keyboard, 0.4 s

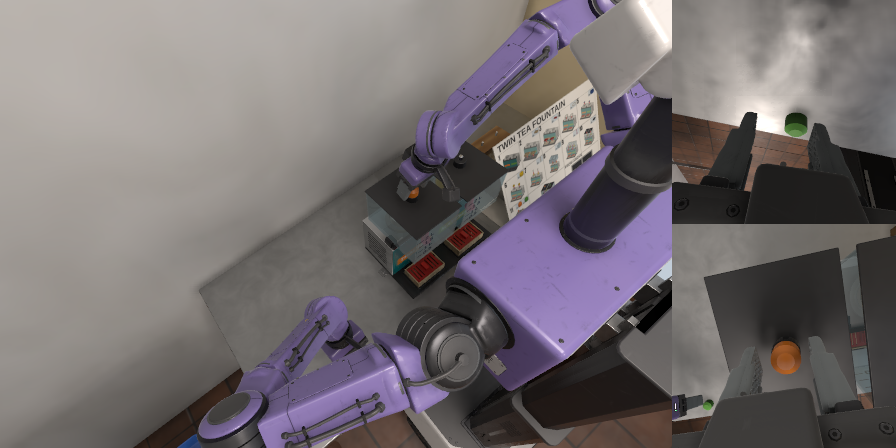R 90 669 522, -16 96 22, 81 0 58, 46. L -65 949 199, 26 92 -31, 76 0 65, 50. Base. Camera 1004, -11 83 54, 99 13 0

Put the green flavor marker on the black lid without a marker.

R> d49 r40 w41 k1 l1 z27 L> d18 r8 s2 e2
